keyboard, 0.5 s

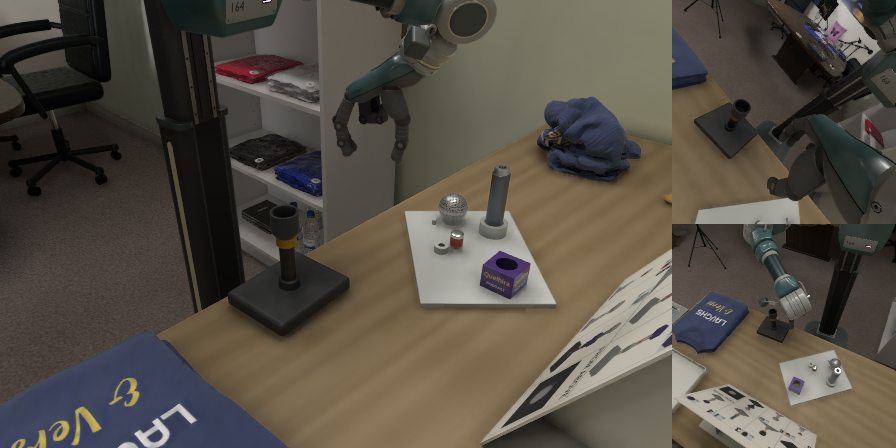R 48 298 711, 1 100 0, -90 1 44, 56, tips 15 11 124, 24 82 125, 6 82 125, -10 40 65, -21 39 59. Camera 519, -1 51 86, 100 1 0

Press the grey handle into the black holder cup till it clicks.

> d85 f2 w37 q51 x1
